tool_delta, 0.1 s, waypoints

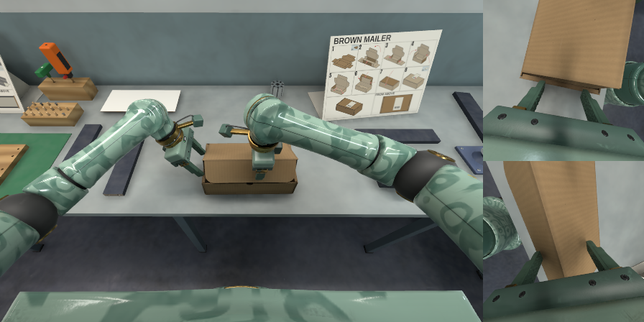R 47 469 331, -1 97 23, -1 -23 97, 85. L -126 522 362, 43 90 0, 2 0 -100, 69. Base. Head 0 55. Camera 605, 0 82 57, 100 0 0

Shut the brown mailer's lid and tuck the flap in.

R500507507488500500499 L495501509500499499501 B500500500 E496499
